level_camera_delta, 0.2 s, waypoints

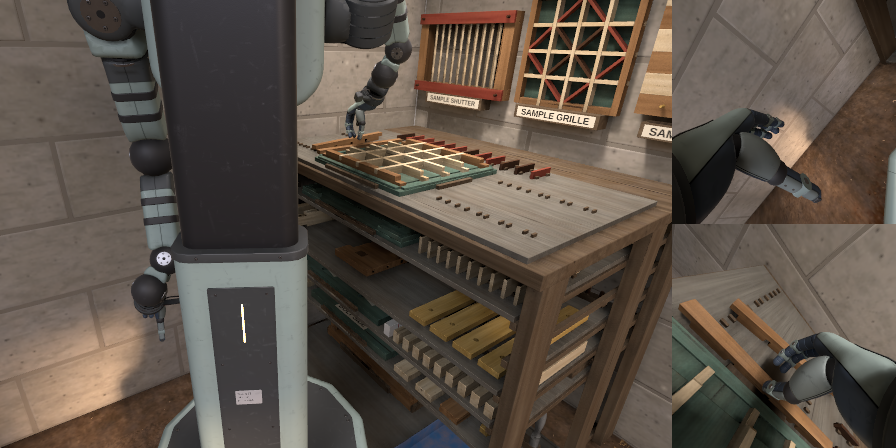R 65 255 1249, 0 100 0, -57 0 82, 22, tips 13 22 105, 20 57 105, 5 56 105, -8 34 55. L -426 660 859, -4 100 6, 50 7 -86, 81, tips 13 10 103, 18 -89 104, 3 -89 105, -11 -90 102. Base. Camera 1150, 1 40 92, 100 -3 0

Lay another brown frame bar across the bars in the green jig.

R501502500500500500501t500500500i500501500m500500500r500500500 L500500500500500500500 B500500500
